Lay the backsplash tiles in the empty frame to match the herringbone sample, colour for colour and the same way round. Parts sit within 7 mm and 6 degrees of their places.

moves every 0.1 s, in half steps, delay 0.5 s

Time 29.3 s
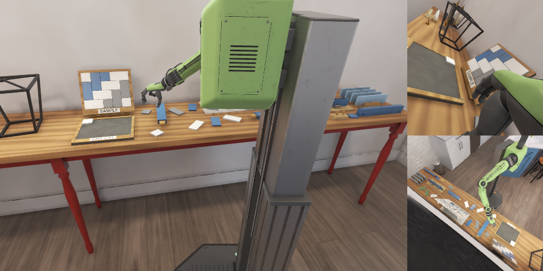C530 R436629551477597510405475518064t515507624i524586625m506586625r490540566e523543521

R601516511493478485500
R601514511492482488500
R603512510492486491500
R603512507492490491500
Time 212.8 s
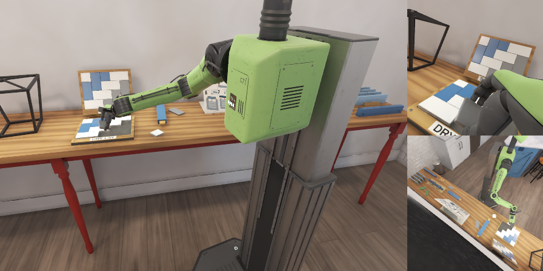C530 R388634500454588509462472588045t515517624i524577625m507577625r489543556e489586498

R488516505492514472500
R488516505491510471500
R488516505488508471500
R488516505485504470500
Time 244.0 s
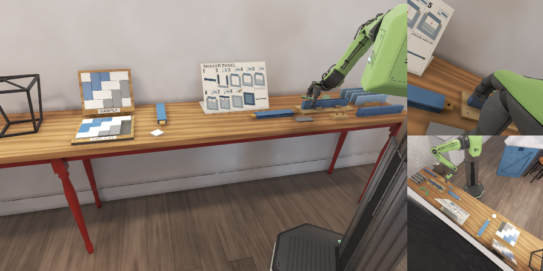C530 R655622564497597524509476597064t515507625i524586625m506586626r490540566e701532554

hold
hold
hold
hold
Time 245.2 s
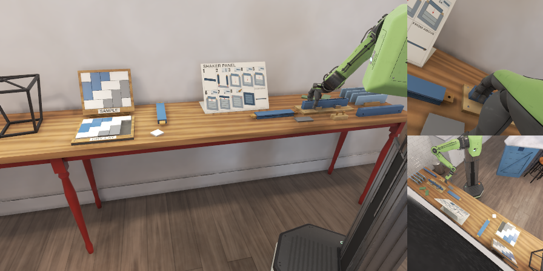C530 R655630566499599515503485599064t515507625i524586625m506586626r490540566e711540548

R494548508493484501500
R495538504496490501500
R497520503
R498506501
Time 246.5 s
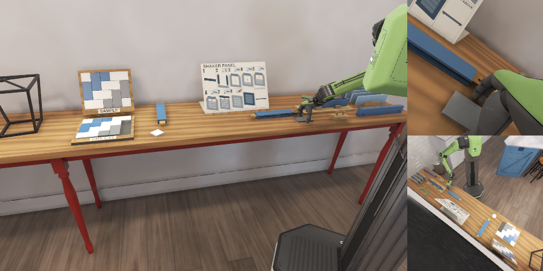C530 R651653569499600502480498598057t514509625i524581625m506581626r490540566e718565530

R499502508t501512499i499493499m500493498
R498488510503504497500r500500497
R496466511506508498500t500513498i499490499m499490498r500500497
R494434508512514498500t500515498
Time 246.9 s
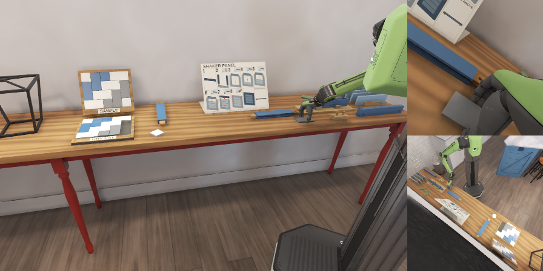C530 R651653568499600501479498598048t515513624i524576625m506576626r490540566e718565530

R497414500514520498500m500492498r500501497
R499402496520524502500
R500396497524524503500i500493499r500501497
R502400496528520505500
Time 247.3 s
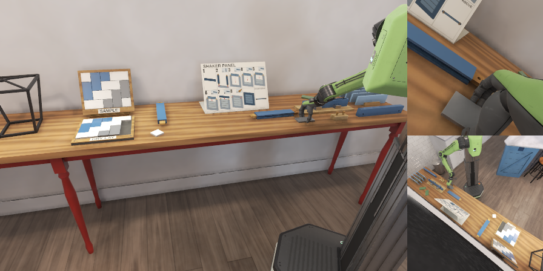C530 R651651569500600503482497598046t515514624i523575625m506574625r490540562e718563532

R502408493529516507500
R501412492532512507500r500501498
R499418493532510507500
R500450494521506503500
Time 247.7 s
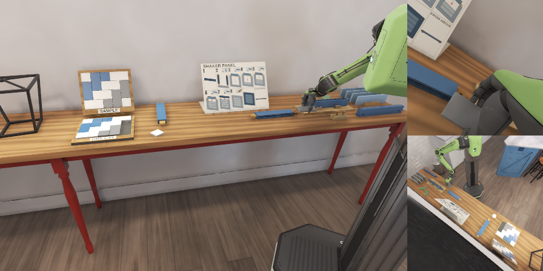C530 R651630569500599517498483599045t515513624i523574626m507574625r490541559e712545545

R503482497
hold
hold
hold
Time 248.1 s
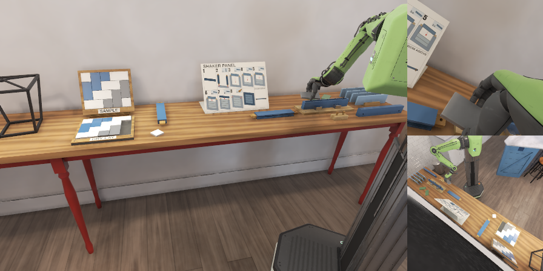C530 R651611569497592539509462592045t515513624i524574626m507574625r490542556e694527558

hold
hold
R500500500
hold
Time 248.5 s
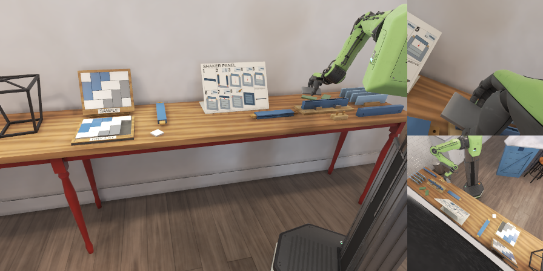C530 R651609569497591541510459591045t515513624i524574626m507574625r490543556e693527558

hold
hold
B501500503
B506500513
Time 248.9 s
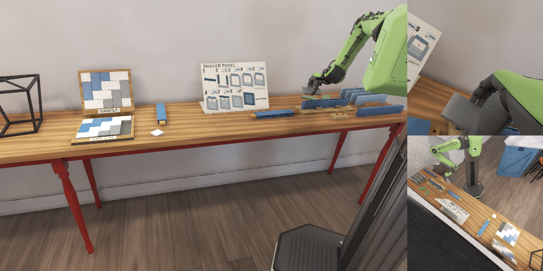C530 R651609569497591541510459591045t515513624i524574626m507574625r490543556e693527558

B513500526
R493500501 B521501537
B527501544
R493500501 B532501551
R499498498500500500500 B535501558
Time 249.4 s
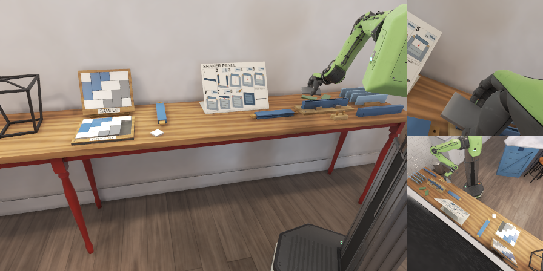C530 R650609569497591541509459591045t515513624i524574626m507574625r490543556e689527559

R500498497 B538501565
R497498497 B538501568
B538501569
B536501567
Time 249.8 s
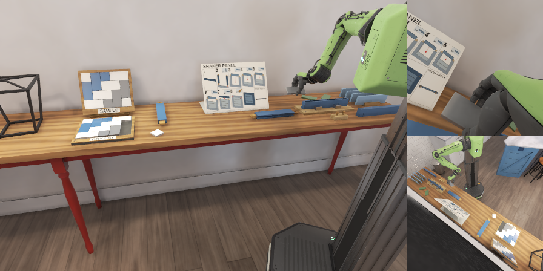C530 R621609568491591540496459591045t515513624i524574626m507574625r490543556e659527564

B532501562
B527501553
B522500542
B516500529
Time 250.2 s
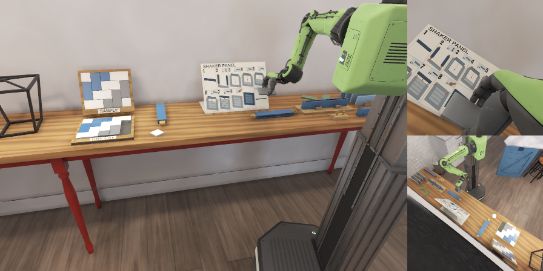C530 R577609560483591538477459588045t515513624i524574626m507574625r490543556e615527564

R506500500 B509500518
B505500508
B511500503
B524500501
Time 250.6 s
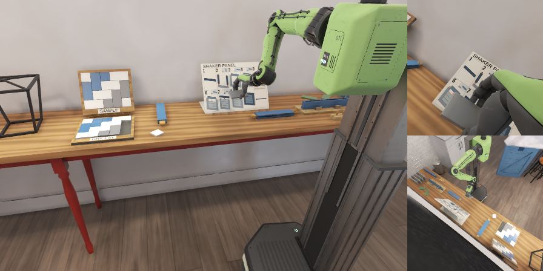C530 R542609546477591534462459583045t515513624i524574626m507574625r490543556e582527558

B538500500
B549499498
B557499497
B562499498
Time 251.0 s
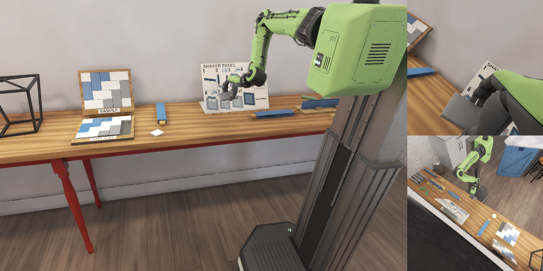C530 R535609542475591533458459581045t515513624i524574626m507574625r490543556e574527556

B563499499
B561499500
B555499501
B547499501
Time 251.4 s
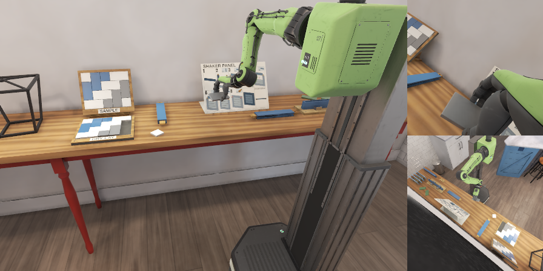C530 R517609538475591533458459581045t515513624i524574626m507574625r490543556e555527552

B536500501
B523500502
B510500502
B506500508
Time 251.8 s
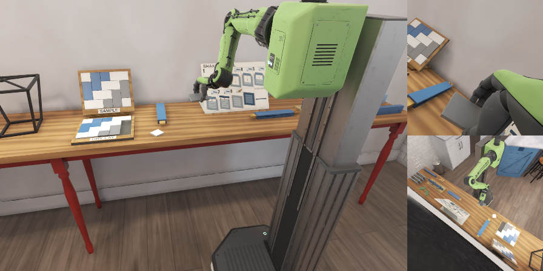C530 R492609534475591533458459581045t515513624i524574626m507574625r490543556e530527547

R506498500 B510500522
Rt502516498i499492498r500501500 B519500539
R489500496 B526501553
B532501564
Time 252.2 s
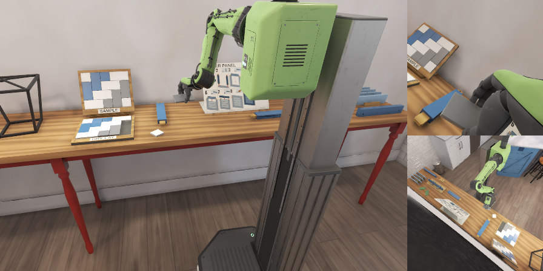C530 R478609531475591533458459581045t515513624i524574626m507574625r490543556e519527545

R496500495 B535502569
R503498497 B537502572
B536502571
B534502566
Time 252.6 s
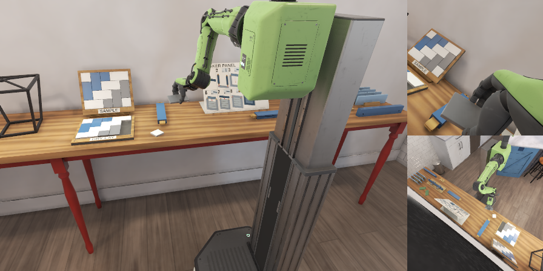C530 R466609523472591531453459578045t515513624i524573625m507574625r490543556e500526538

B530501558
B524501547
B516501533
B508500517
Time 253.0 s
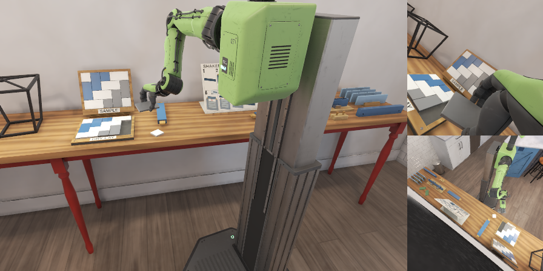C530 R432609496467591525437459566045t515513624i524573625m507573625r490544556e463527518

R505498503
hold
R503500503
hold
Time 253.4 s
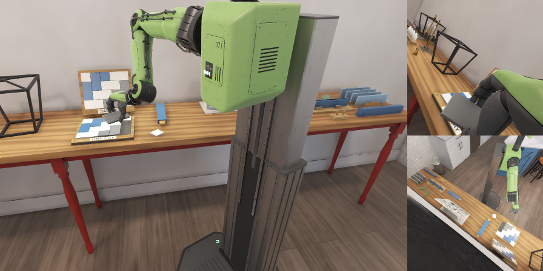C530 R410609469464591519427459555045t516513624i524573625m507573625r490544556e441527499

hold
hold
hold
R498502504502500499500t500516498i499493499m499494499
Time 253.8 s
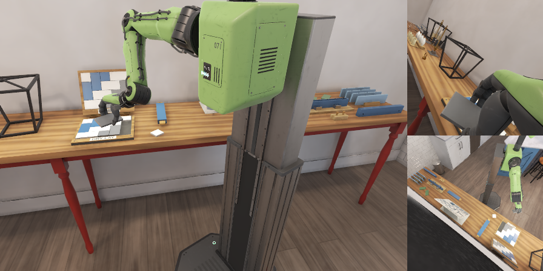C530 R409609467463591518427459554045t516513624i524573625m507573625r490544556e439527498

R478514521513496494500
R456526540526490491500
R442534555529486488500
R435534560530486485500
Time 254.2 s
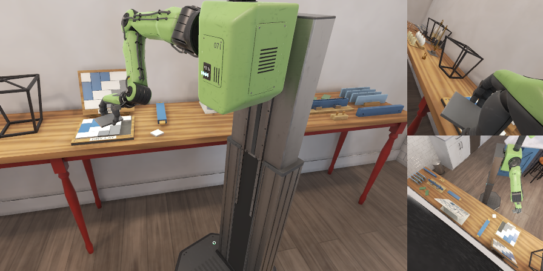C530 R409609467463591519427459554045t516513624i524573625m507573625r490544556e439527498

R435534566528486484500
R435534571524486482500
R433534573520484480500
R437532574514484480500
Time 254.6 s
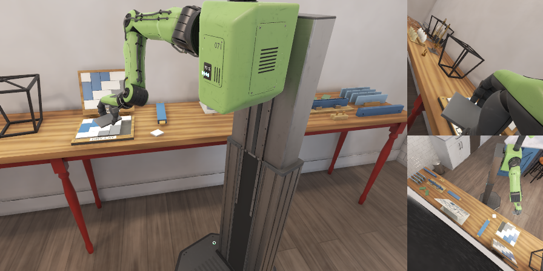C530 R403613474466590528422456545045t515514624i523574625m506574626r490544556e439526498

R441532576510484478500e503502503
R450532577505484478500e512510511
R463532574499484477500e515512511
R474528572496484477500
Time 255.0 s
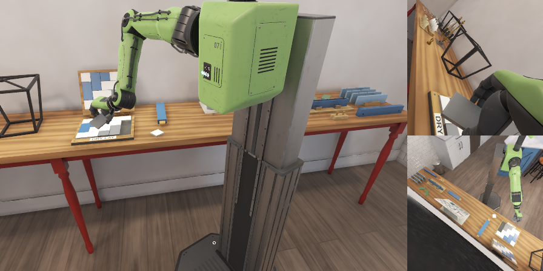C530 R389621489474587543413460528045t515514624i523574625m506574626r490544556e440527499

R486524564492484478500
R497524558488484476500
R511524553483484477500
R524522547480484480500
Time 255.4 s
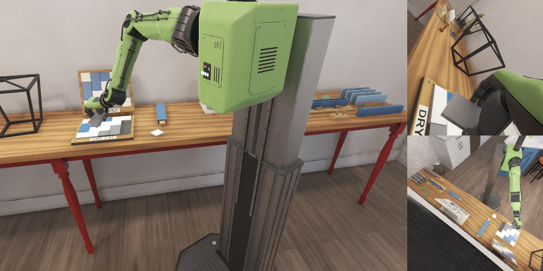C530 R378628506483587545405473515045t515514624i523574625m506574626r490544556e442529500

R538522541478484480500
R548520535475484479500
R559518529472486479500
R569516526472486482500
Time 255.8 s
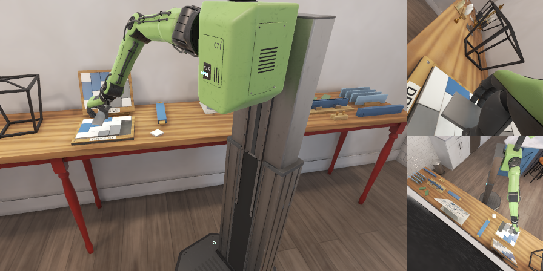C530 R376634520493592537400491504045t515514624i523574625m506574626r490544556e445530502

R578514521470488483500
R580512514471488488500
R567516508479486497500
R547522502487484506500
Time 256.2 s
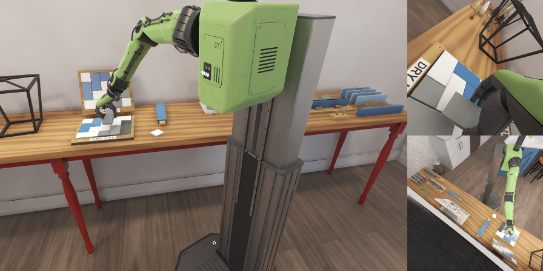C530 R385639528504598521400506493045t515514624i523574625m506574626r490544556e452535506

R526516499
Rt500516498m500492498
R499500498
hold
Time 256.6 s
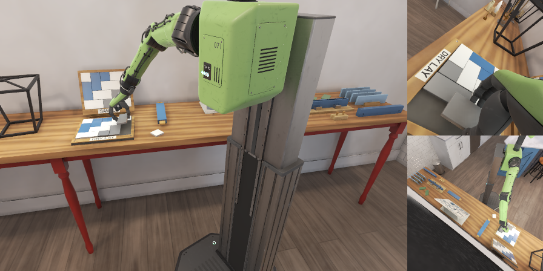C530 R401642532513599501403513481045t515514624i523574625m506574626r490544556e461541510

R499500498
R499508498501498504500
R499518496504498507500
R500520497504500507500
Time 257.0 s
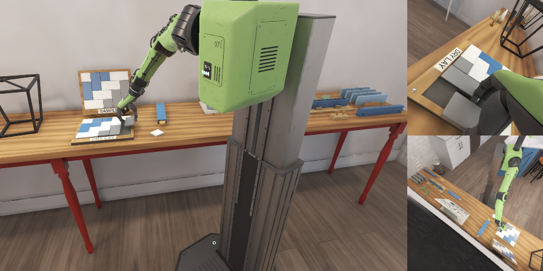C530 R406645532510599498404510475045t514514624i523574625m506574626r490544556e464544511

R497514500502500506500
R498508504504500505500
R498504504503500503500
hold
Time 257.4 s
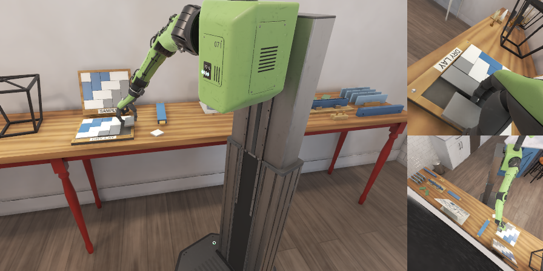C530 R405646531508600499404508475045t514514624i523574625m506574626r490544556e466546510

hold
hold
hold
hold
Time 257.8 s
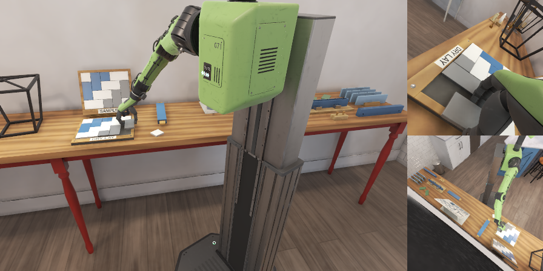C530 R405649532504600501403505475045t514514624i523574625m506574626r490544556e467549510

R501498502
hold
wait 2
R500500500t501508499i500496499m500496499
R500502500500500503500t501500500i500499500m500499500
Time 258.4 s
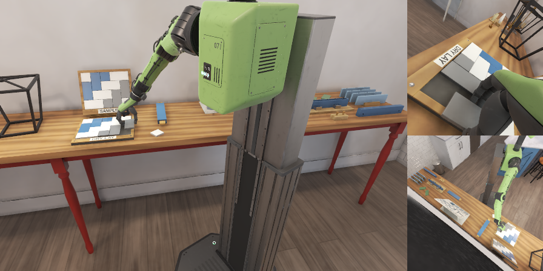C530 R405649532504600501403504475045t514514624i523574625m506574626r490544556e467549510

R500500500498500504500t500499500i500502500m500502500
R503498500494500505500t500498500i500503500m500503500
R501498502488498508500t500497500i500504500m500504500
R503496503485498510500i500506500m500507500r500499502
R503496503483498514500t501500500i500505500r500499505
R501494502486500514500r500499505
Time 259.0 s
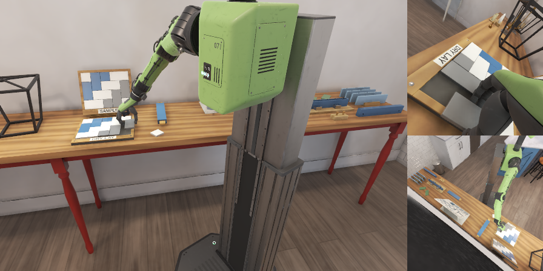C530 R405649532503600501403503475047t514512624i524574625m506574626r490544556e468550510

R492498496493502511500r500499505
R481498493501502504500t500501500m500500499r500499505
R475500492507502502500r500498504
R476500494508502501500
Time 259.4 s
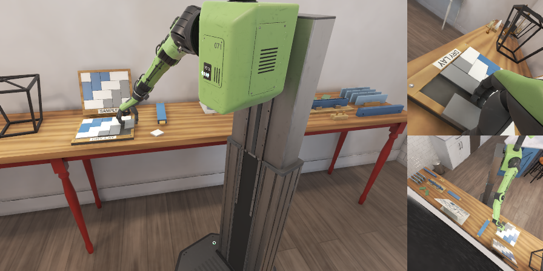C530 R405649532497600492404495474056t514509624i524580625m506581626r490543557e469556508

R486500496t500503500r500499501
R493496498t500507500
R499480498498498494500t500509500
R500466500494496490500t499511500
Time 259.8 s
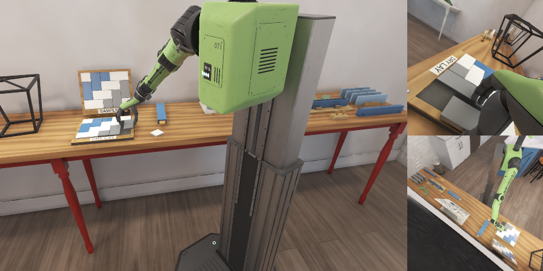C530 R402648532491599489404488475057t515510624i524582625m506583625r490541564e468558507

R503474500495498491500t500505500
Rt500499500
R503500500499500498500
hold
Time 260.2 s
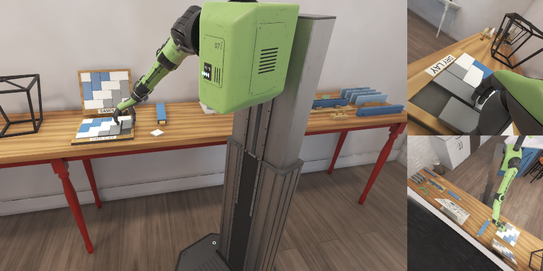C530 R401648531491599491404489475061t515506624i524582625m506583625r490540566e468556508

R501498502498498501500
R507494505489496509500t500499500
R515492506483494517500
R513508502492496515500
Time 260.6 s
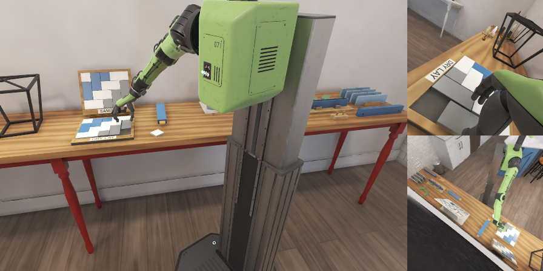C530 R401644531496599489404493474054t515513624i524582625m506583625r490540566e466553508

R506524498504502507500
R502526499510504502500
R499518498508502501500
R492508496507502502500
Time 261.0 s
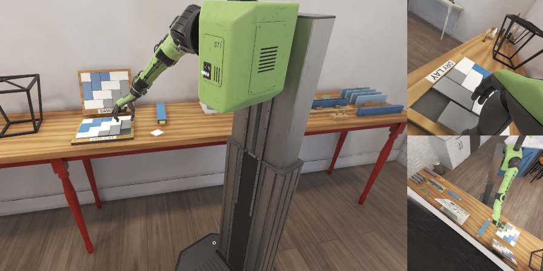C530 R402643532492598483405488473056t515512624i524582625m506583625r490540566e467558507

R485502494506502500500
R488500495
R494496500500500500500
R503478503492498499500
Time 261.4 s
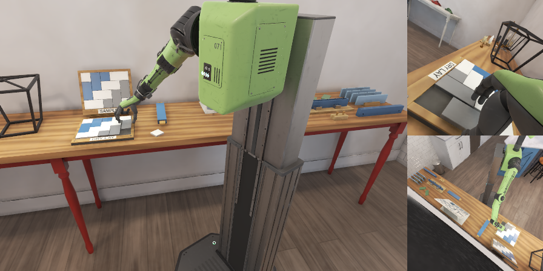C530 R403647532487598485405483473056t515512624i524582625m506583625r490540566e469561506

R505462503485494497500
R505470503
R503490500494498500500
hold
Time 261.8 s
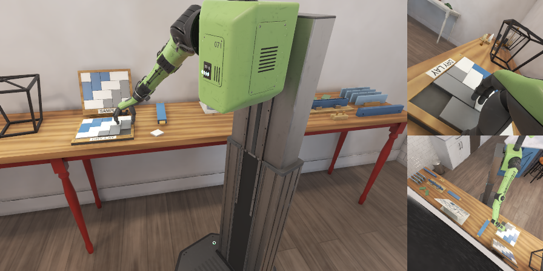C530 R400648531486598488405484473056t515511624i524582625m506583625r490540566e468560506

hold
R490496469495496497500t500496500i500504500m500504500
R481494437488490495500
R476494416485488494500
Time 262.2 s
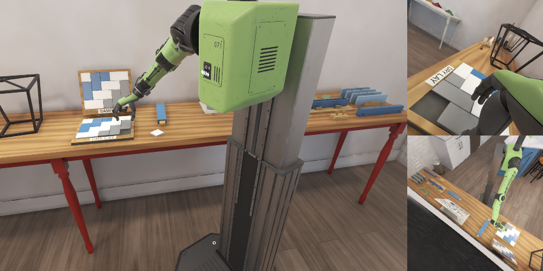C530 R401642532488597481406483472056t515511624i524582625m506583625r490540566e467559506

R477494404485488492500
R476492400487486490500
R477492399489488493500
R477494399492490494500
